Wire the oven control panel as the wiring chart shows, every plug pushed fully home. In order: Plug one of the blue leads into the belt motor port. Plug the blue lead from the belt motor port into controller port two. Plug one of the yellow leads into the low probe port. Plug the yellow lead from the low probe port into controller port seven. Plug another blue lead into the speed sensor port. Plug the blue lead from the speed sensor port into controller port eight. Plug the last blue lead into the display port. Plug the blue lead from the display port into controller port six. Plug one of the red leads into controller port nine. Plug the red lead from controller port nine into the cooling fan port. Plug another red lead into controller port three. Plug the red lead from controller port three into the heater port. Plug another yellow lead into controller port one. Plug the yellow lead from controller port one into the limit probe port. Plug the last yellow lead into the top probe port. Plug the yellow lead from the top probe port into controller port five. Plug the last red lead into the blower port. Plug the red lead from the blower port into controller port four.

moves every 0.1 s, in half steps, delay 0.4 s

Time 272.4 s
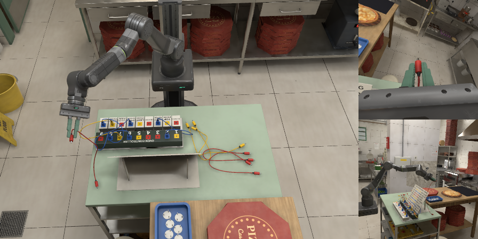C554 R389772422492550414414453481014e451733546

R505536562511446544500
R504540564508444543500
R505542566506444543500
R505544566502444540500
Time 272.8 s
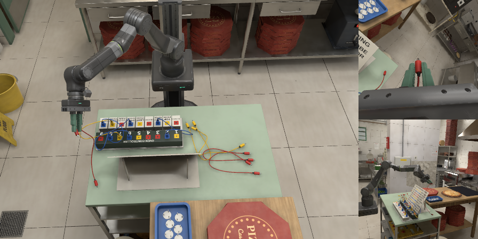C554 R390779434503561421447434447014e449731551

R504548569500442541500
R503556570499440542500
R504564571496440541500
R503576570494442542500
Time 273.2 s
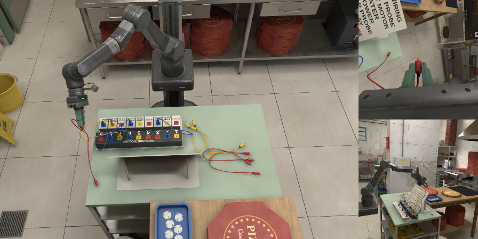C554 R390788447512568428495428431014e448729556

R502586568492444543500
R500598562492444546500
R499606556490448547500
R499610547493454548500
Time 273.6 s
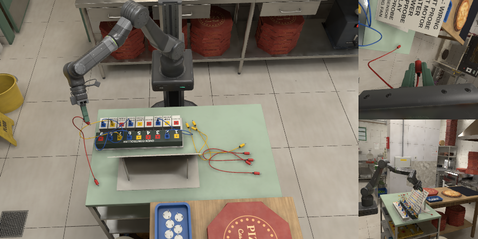C554 R391801462521573434546434441014e445728560

R498610538496462546500
R499602526497468543500
R498592517499474539500
R498580513502480536500
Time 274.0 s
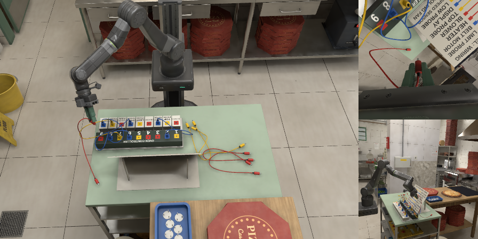C554 R391822475522576438584453472014e442729561

R499572510502484531500
R498560505504490523500
R498548505503494514500
R502526503502496508500
